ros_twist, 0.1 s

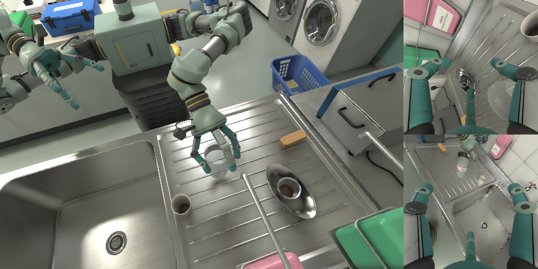R 436 -163 290, 62 57 -54, 60 -79 -13, 142, tips 0 -82 147, 71 41 147, -71 41 147. L 738 156 180, 78 13 -61, -17 -89 -41, 84, tips 0 50 146, 43 -25 146, -43 -25 146. Camera 940 72 626, -56 10 -82, 30 95 -9

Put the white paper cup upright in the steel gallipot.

right_twist: {linear: {x: 0.000, y: 0.000, z: 0.000}, angular: {x: 0.00, y: 0.00, z: 0.00}}
right_gripper: {position: 0.142}
right_thumb: {thumb_x: 0.000, thumb_y: 0.000, thumb_z: 0.000}
right_index: {index_x: 0.000, index_y: 0.000, index_z: 0.000}
right_middle: {middle_x: 0.000, middle_y: 0.000, middle_z: 0.000}
left_twist: {linear: {x: -0.046, y: -0.234, z: -0.042}, angular: {x: -0.01, y: -0.11, z: -0.24}}
left_gripper: {position: 0.084}
left_thumb: {thumb_x: 0.000, thumb_y: 0.000, thumb_z: 0.000}
left_index: {index_x: 0.000, index_y: 0.000, index_z: 0.000}
left_middle: {middle_x: 0.000, middle_y: 0.000, middle_z: 0.000}
